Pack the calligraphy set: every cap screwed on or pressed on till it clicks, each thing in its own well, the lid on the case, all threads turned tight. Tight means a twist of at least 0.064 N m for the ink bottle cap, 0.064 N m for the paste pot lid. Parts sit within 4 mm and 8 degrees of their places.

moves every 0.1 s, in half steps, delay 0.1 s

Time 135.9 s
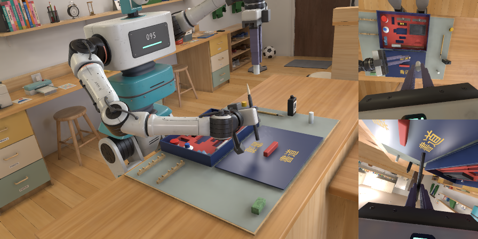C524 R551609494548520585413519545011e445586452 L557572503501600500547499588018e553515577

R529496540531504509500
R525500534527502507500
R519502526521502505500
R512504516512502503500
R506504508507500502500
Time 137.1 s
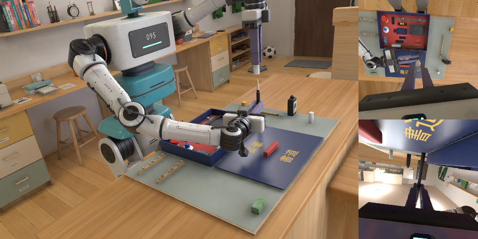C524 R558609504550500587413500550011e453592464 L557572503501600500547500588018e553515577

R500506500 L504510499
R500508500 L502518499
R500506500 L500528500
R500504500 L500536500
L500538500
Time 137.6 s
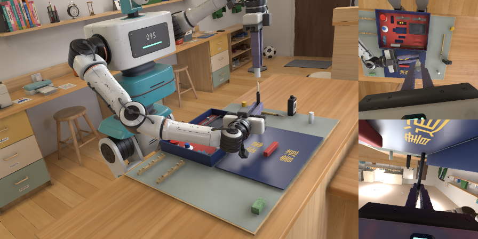C524 R558611504550500587413500550011e454592464 L558576503501600500547499588018e554516577

L500538500
L500536500
L500530500e504508502
L500522500e501502502
L500518500
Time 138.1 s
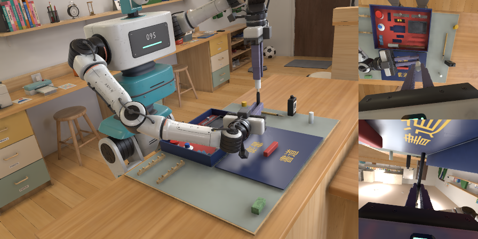C524 R558611504550500587413500550011e454592465 L558586502501600500547499588018e556521577

L500512500
L500508500
L500504500
hold
hold
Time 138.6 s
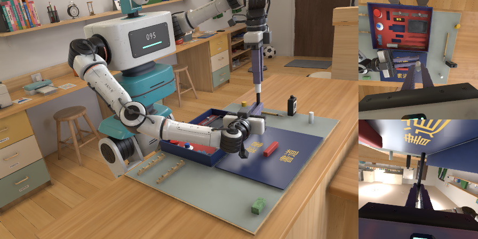C524 R558611504550500587413500550011e454592465 L558589502501600500547500588018e557522577

hold
hold
L500500500500498500510
L500500500500498500506
hold
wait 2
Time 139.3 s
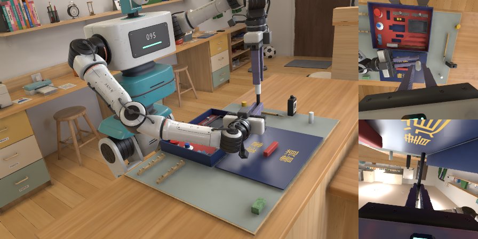C524 R558611504550500587413500550011e454592465 L558589503501600500546499589028e557522577

hold
L500496500
L500492500
L500484500
L500480500
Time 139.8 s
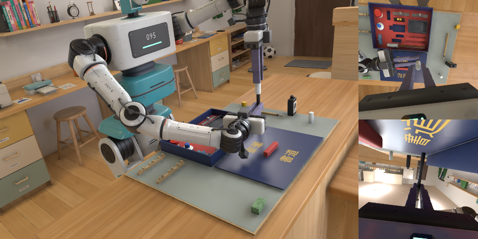C524 R558611504550500587413500550011e454592465 L558588503501600500547499589024e556521577

L498480501500502503500
L498484501
L501490502
L500496500
hold
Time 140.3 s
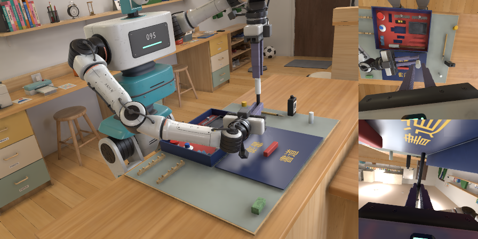C524 R558611504550500587413500550011e454592465 L558583503499600500547500588024e556520578

hold
hold
hold
L500500500500500500476
hold
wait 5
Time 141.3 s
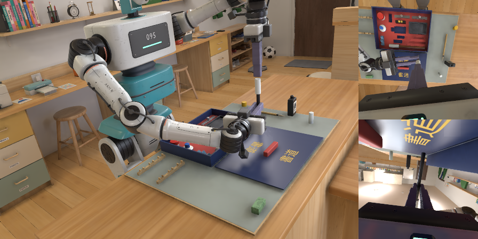C524 R558611504550500587413500550011e454592465 L558583503499600500547500588000e556520578

hold
L500502500
L500508500
L500514500
L500518500
L500516500
L501518502
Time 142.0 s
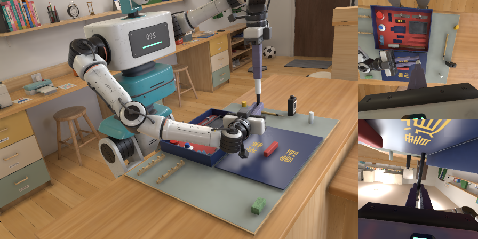C524 R558611504550500587413500550011e454592465 L558586503499600500547500588000e556521578

L501524502
L501530502
L501534502e502506499
L501536502
L501538502
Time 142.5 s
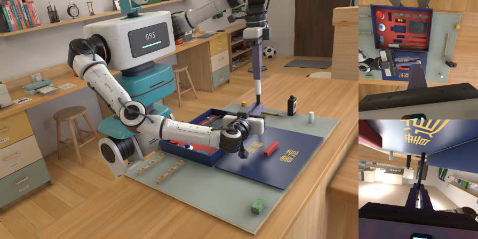C524 R558611504550500586414500550011e454592465 L557586503500600499547501588000e557521578

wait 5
L501528502503500500540
L502516503503500500540
L505496504501500502540
L510478507501500502540
R499498498 L519474516500502500524
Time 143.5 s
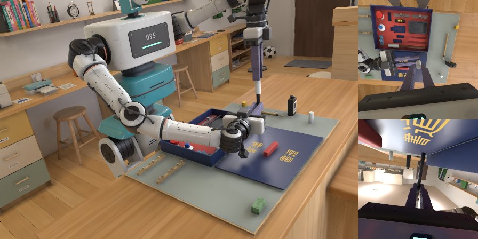C524 R558611504550500587413500550011e454592465 L558586503499600500547500588032e556521578

R498494501497500500500 L531488529500504500500
R498492501495500496500 L548520542500506500500e515510538
R498490501490500493500 L559546551500506500500e519518546
R496492501485500489500 L564560555500506500500
R491482504480496480500 L570570558500506497500
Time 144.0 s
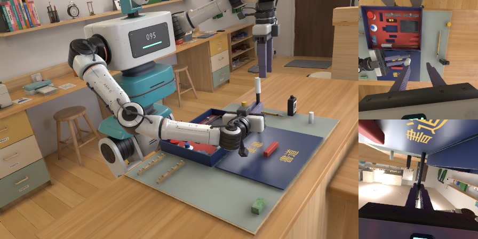C524 R558611503551504586414503550012e452592463 L568586512499600499551501586056e559522586

R488482511476492473500 L573578556502506496500
R489492515470490472500 L568574552500506497500
R490504510468492476500 L566570553500506497500e509528536
R490508503470494480500 L562560554500506497500
R496504501483496487500 L537534530
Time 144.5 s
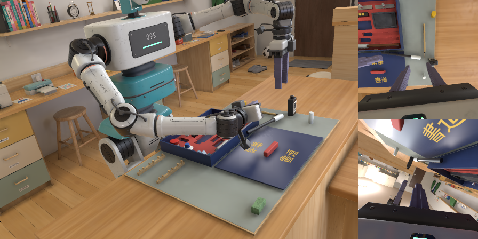C524 R555610504549517585415530543000e448590458 L586605527499600500557500582056e563532598

L511510509
hold
R500500500500500500500 L500500500500500500472
R495498496498500501500 L497502500500496500500
R487496492495500504500 L495504496500492500500
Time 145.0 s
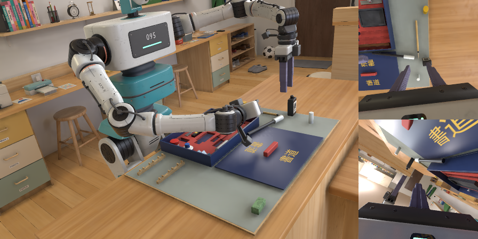C524 R555610504549521585416538539000e447590457 L591609531500600500558500581056e564534601

R474494482489500505500 L489506491500486500500
R461492474486500508500 L483508487500478500500
R449492463481500511500 L481512484500472500500
R439492458478500514500 L477514482500468500500
R436494453476500515500 L477516482500464500500
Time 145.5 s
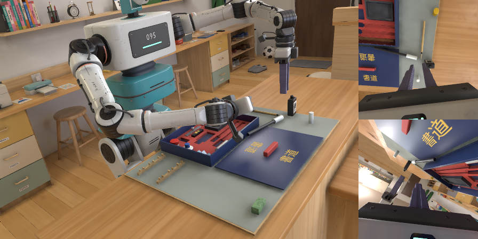C524 R546609499548533581414536535000e439585449 L588611529500600500544500590028e564534599

R434500454475498516500 L477516482500464500500
R434504454475498516500 L474518482500464500500e498496484
R433508452475498513500 L474518482500464500500
R438510456478498514500 L476516480500464500500
R449512463481500511500 L476518480500466500500
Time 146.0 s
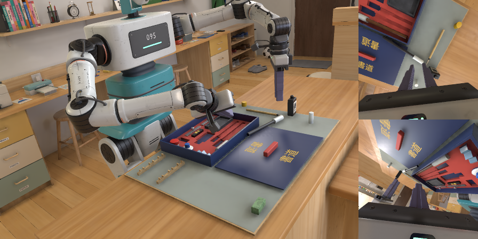C524 R528609486541558570409532527000e425573438 L581616524500600500511500599028e564535596

R464510474486500508500 L477520482500466500500
R477506482492498506500 L477518482500464500500
R489502491495498504500 L477518482500464500500
L477518482500464500500e497498482
L474518482500464500500
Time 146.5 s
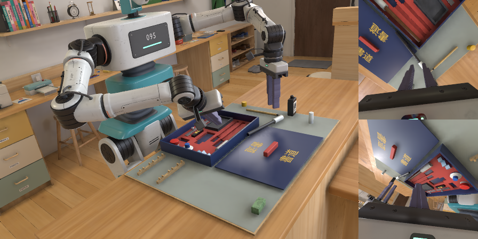C524 R519611479537568563407528523000e419569436 L575621519500600500477500597028e563536591

L476516480500466500500
L477520482500466500500
L478522484500466500500
L481524487500472500500
L486526491498480501500
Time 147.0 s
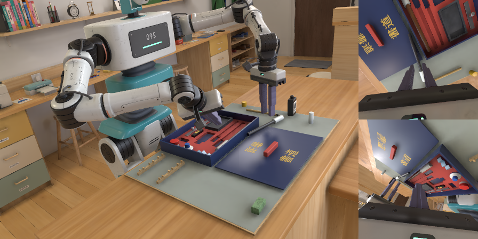C524 R519611479536569563407528523000e419569436 L568626514500600500446500584028e563537585

L492524493498488501500
L498520497
L499512498
L500504500500500500500
hold
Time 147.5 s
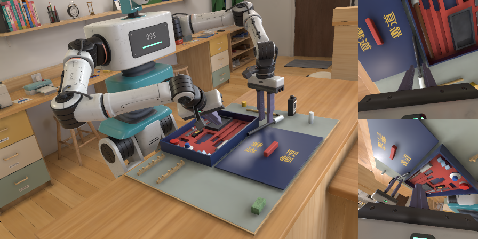C524 R519611479536569563407528523000e419569436 L566632512500600500438500578028e562540583

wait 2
L499500498
L497502500
L496504498500498500500e498494494
L495506496
L495510496
R500502500 L496516498502498499500
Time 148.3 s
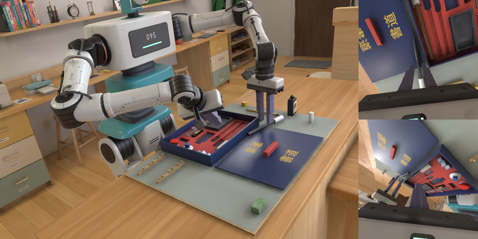C524 R519611479536569563407528523000e419569436 L565632511500600500437500578028e562540582

L497520500
L499518498
L499514498
L500508500
L500504500
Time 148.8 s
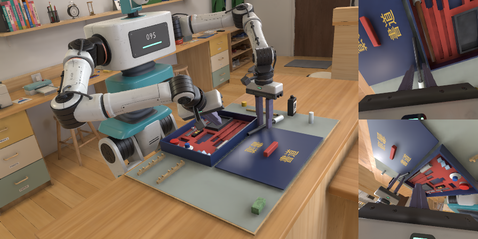C524 R519611479536569563407528523000e419569436 L565637511500600501436500577028e562542581

hold
hold
hold
hold
L500500500500500500472
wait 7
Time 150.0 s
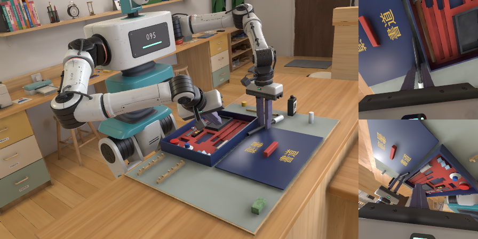C524 R519611479536569563407528523000e419569436 L564637511500600500436500577012e562542581

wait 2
R498498497 L500492500
R494498495497500502500 L500480500
R483498487494500505500 L500464500
R471498481489500505500 L500448500
R464498474488500507500 L500446500
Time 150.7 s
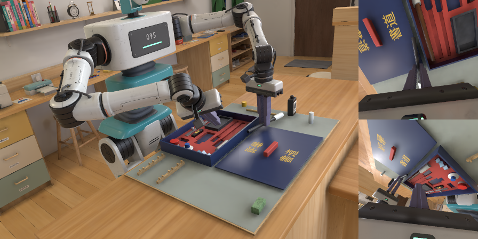C524 R517611478535571561406527523000e418568435 L565633511500600500436500577011e562540582

R463500473486500508500 L500458500500500500500e498472507
R469502478489500508500 L500474500500486500500
R478502484492500506500 L500488500500460500500
R489502491 L500498500500432500500
L500502500500410500500e498492497
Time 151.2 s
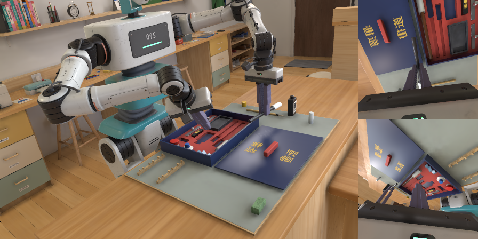C524 R509611471531579553405524520000e413563434 L565624511500600500426500567011e562535583

L500500500500398500500
R500500500 L500500500500394500500
L500500500500394500500e496488495
L500500500500394500500
L500500500500394500500
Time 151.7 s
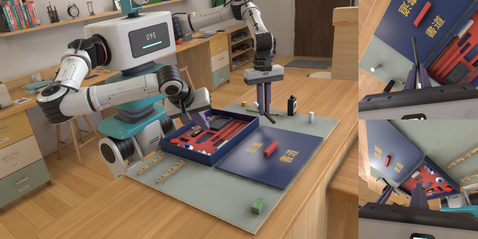C524 R508611471531579553405523520000e413563434 L565624511500600500402500480011e561533582

L500500500500394500500e496486498
L500500500500394500500
L500500500500392500500e495484496
L500500500499392498500
L500500500499394498500
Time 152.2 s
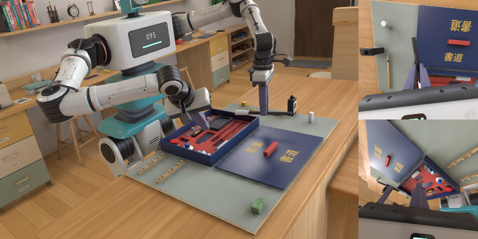C524 R508611471531579553405524520000e413563434 L565624511500600500465501406011e560529581

L500500500498404501500
L500500500498420501500
L494500499500444500500e500502500
L483500497500470500500
L465500496500482500500
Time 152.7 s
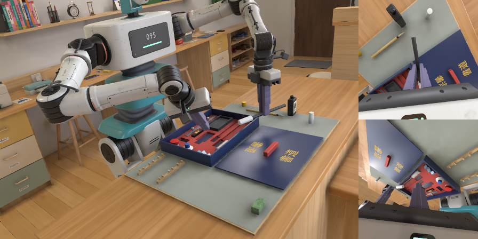C524 R508611471531579553405523520000e413563434 L564624511500600500543500410011e560528581

L444500491500480500500
L425502488500474500500
L413502486501470502500
L411508486501468502500
L417516488498470501500e479486461
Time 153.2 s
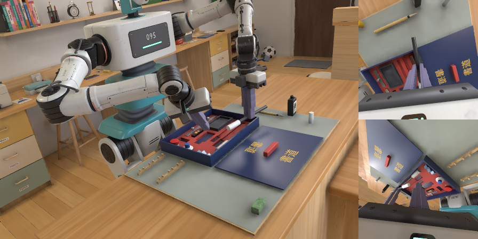C524 R508611471531579553405523520000e413563434 L548624509501600500562500422011e557525576

L434524491498476501500e482494466
L455530493501484502500
L476530495501492502500
L490526497498496501500
L497516500
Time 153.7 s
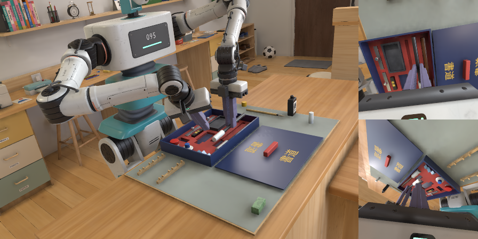C524 R508611471531579553405523520000e413563434 L532631506500600501576501435011e553525567

hold
hold
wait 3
L503500500
L503502500
L502504499
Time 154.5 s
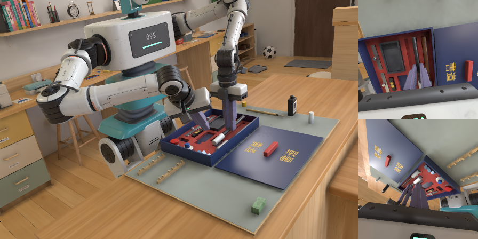C524 R508611471531579553405524520000e413563434 L532633506500600500577500436011e553526567

L502506499
L500508500
L500510500
L500512500
L500512500
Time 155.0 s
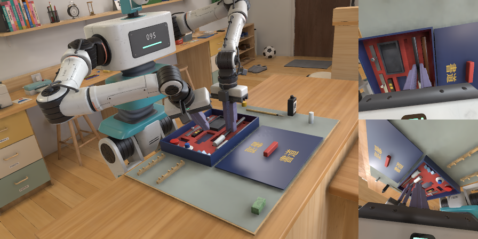C524 R508611471531579553405524520000e413563434 L532635506500600500577500436011e554527566

L500510500
L498506501
L498506501
hold
L500502500
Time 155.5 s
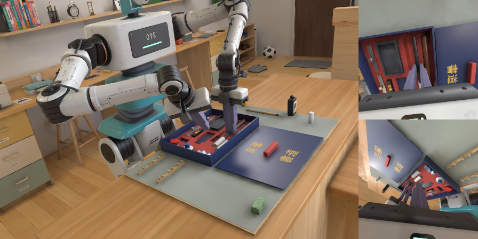C524 R508611471531579553405524520000e413563434 L532637506499600499577500436011e554529566

hold
hold
L500500500502500499510
L500500500502500499505
hold
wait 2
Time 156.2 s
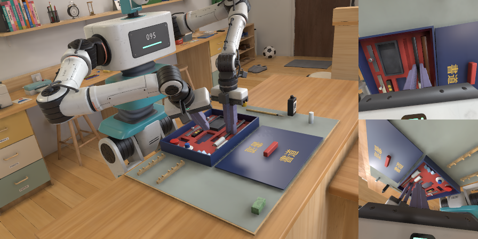C524 R508611471531579553405524520000e413563434 L532637506500600500577500436019e554529566

hold
L500496500
L500488500
L508476501
L520464503500502500500
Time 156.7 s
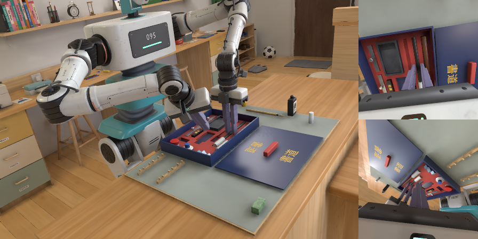C524 R508611471531579553405524520000e413563434 L532636506500600500577500436016e554528566

L541460505
L563462509500504500500e510482535
L583470512500506500500
L597482514500506500500
L604494514500506500500
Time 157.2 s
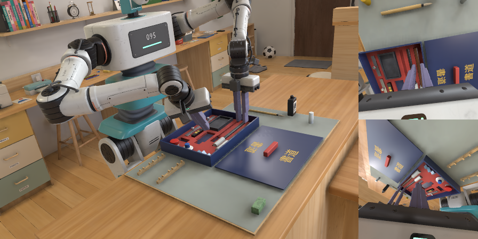C524 R508611471531579553405524520000e413563434 L546626508500600500574500433016e556524574

L607498514502508499500
L605498515502508499500
L605498515499506498500
L607500514499506498500e505520504
L607498514499508498500
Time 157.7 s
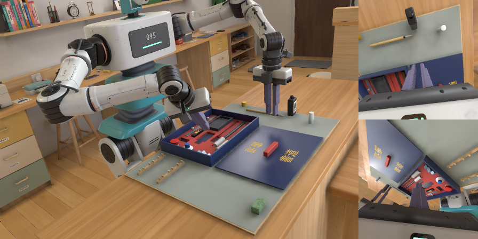C524 R508611471531579553405524520000e413563434 L575625512499600500570500429016e560531581

L607500514500508497500
L607502514500508497500
L597504511
L583506509502506499500
L560508508
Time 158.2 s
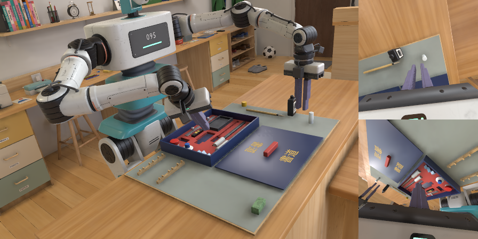C524 R508611471531579553405524520000e413563434 L603625516500600500565500424016e560541575

L537508503499502498500
L520504500
hold
hold
hold
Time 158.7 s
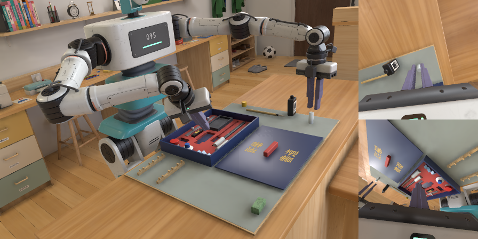C524 R508611471531579553405524520000e413563434 L612626517499600500564500423016e556549565

hold
hold
L499502498500500500517
L498502497
L495502496
L494502495
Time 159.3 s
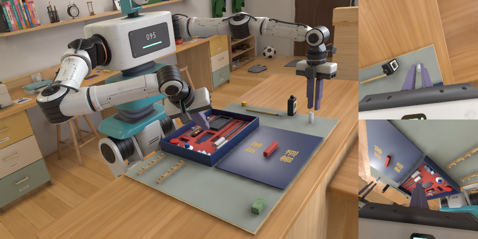C524 R508611471531579553405524520000e413563434 L612627517500600500564500423016e556549565

L494502495
L491504491500502500500
L493504490
L491506491
L494514495
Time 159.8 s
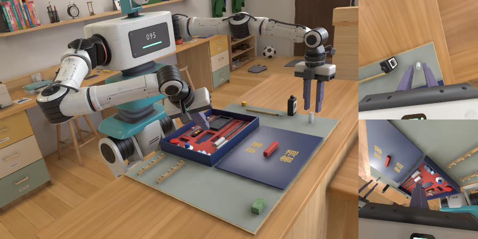C524 R508611471531579553405524520000e413563434 L610628515500600500563500422033e556549565

L496520495
L498524497
L499522498
L500516500
L500510500
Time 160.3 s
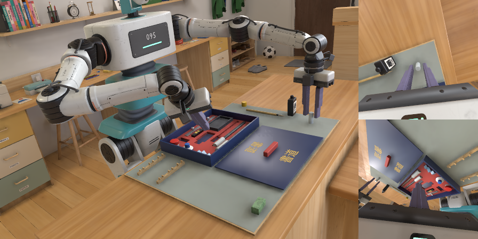C524 R508611471531579553405524520000e413563434 L609633514500600500563500422033e555552564

hold
hold
hold
hold
L500500500
hold
hold
L500500500500500500467
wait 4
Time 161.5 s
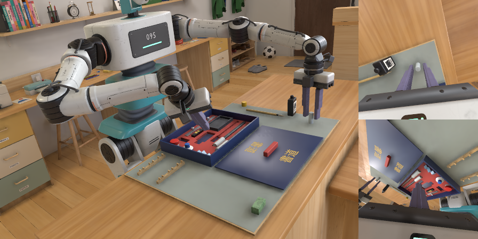C524 R508611471531579553405524520000e413563434 L609634514500600500563500422027e555553564

hold
L500498500
L499496498
L491490494
L477486489
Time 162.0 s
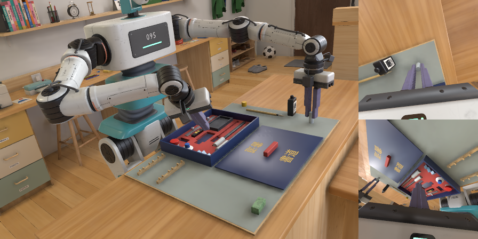C524 R508611471531579553405524520000e413563434 L609633513500600500563500422016e555552564

Re500500500 L460482479e512458523
L440482469
L422482460
L411484456
L406486452e492466489
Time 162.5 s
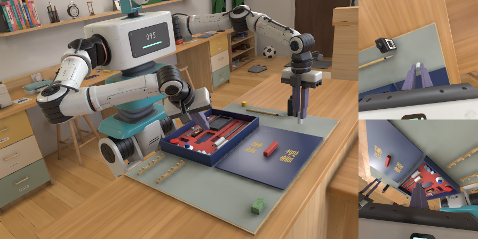C524 R508611471531579553405523520000e413563434 L594629506500600500563500422016e557543569

L405488451
L406492449
L405496451
L405502451500500500500
L406506449e470490455
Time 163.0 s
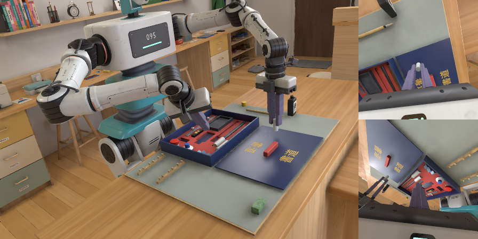C524 R508611471531579553405523520000e413563434 L567626492500600500563500422016e554536563

L413510455
L423510459
L439512470
L460508479
L479504488
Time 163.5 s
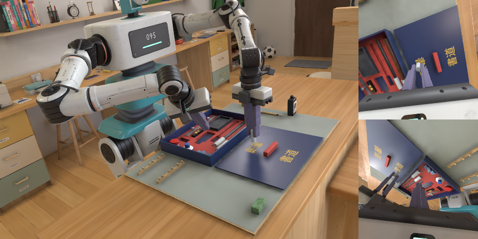C524 R508611471531579553405524520000e413563434 L547629482501600500563500422016e546536553

L492502496
hold
hold
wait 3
L502502499
L502504499
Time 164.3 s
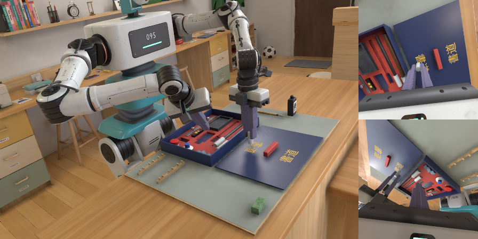C524 R508611471531579553405524520000e413563434 L545629481500600500563500422016e545536551

L500506500
L500508500
L500510500
L500508500
L500506500
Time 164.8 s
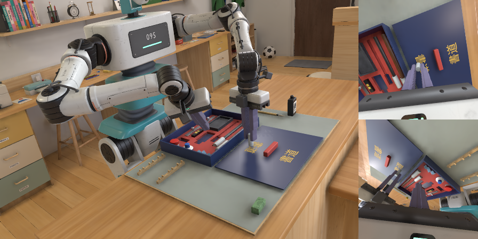C524 R508611471531579553405524520000e413563434 L545632481500600500563500422016e545538551

hold
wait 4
R500500500498500501533 L500502500500500500510
L500502500500500500509
hold
hold
